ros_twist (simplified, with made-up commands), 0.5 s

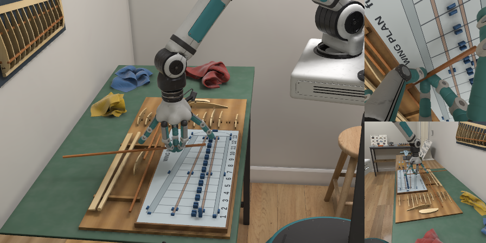R 447 411 85, 0 0 -100, -38 92 0, 5, tips 0 -9 146, 104 -33 136, 7 9 147, -7 9 147, -100 -33 140. Base. Camera -86 1622 840, 34 -82 -46, -93 -36 -5

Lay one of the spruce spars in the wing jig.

twist: {linear: {x: -0.043, y: -0.062, z: -0.001}, angular: {x: 0.00, y: 0.00, z: 0.72}}
gripper: {position: 0.000}
thumb: {thumb_x: 0.000, thumb_y: 0.000, thumb_z: 0.000}
index: {index_x: 0.000, index_y: 0.000, index_z: 0.000}
middle: {middle_x: 0.000, middle_y: 0.000, middle_z: 0.000}
ring: {ring_x: 0.000, ring_y: 0.000, ring_z: 0.000}
little: {little_x: 0.000, little_y: 0.000, little_z: 0.000}
cmd_vel: {linear: {x: 0.000, y: 0.000}, angular: {z: 0.000}}
